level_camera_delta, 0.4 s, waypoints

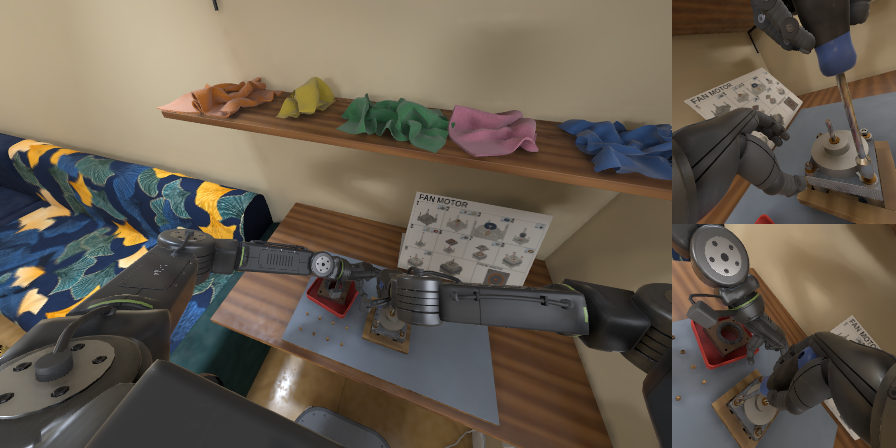R 114 506 251, -3 100 -4, 4 4 100, 22, tips 13 20 104, 20 54 106, 6 55 105, -9 36 47, -18 35 43. L 114 615 328, 42 89 -19, -87 34 -36, 49, tips 13 -8 104, 20 -70 106, 5 -70 105, -8 -34 55, -18 -33 50. Base. Camera 753, 0 71 70, 100 0 0

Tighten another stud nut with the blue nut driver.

R500497497500429500485t502510498i498492498m500496498r500500500l500500500 L500500499500500500501t500500500i500500500m500500500r500500500l500500500 B500500500
